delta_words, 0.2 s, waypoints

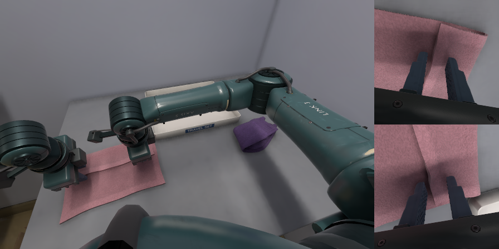R -139 410 293, -11 96 27, -37 -29 88, 28. L -293 412 230, -11 95 28, -36 -30 88, 26. Base. Head -17 45. Camera 1262, 0 70 71, 100 0 0

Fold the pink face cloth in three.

R right 3 up 2 near 7 tipnear 3 tipright 2 L right 2 up 2 near 7 tipnear 4 tipright 2 open 3 B500500500 E500500
